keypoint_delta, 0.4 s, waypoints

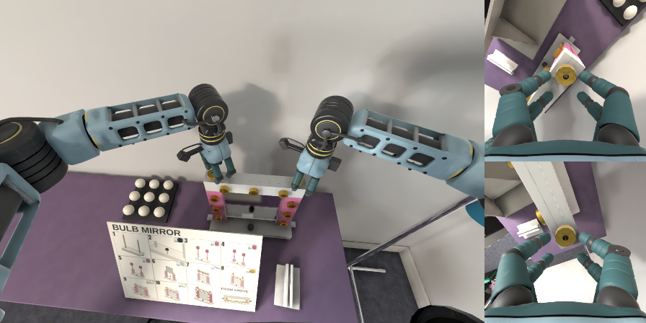R 171 482 304, 0 100 0, 48 0 88, 39, tips 18 -28 131, 19 27 131, -19 27 131, -19 -27 131. L -69 482 345, 0 100 -1, -52 1 85, 39, tips 18 28 131, 19 -28 131, -19 -27 131, -19 27 131. Base. Head -2 52. Camera 1546, 0 79 61, 100 0 0

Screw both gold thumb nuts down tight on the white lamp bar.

R499502519559500507442500495t500500500i500500500m500500500r500500500 L484502509471500446528501554t500500500i500500500m500500500r500499500 B500500500
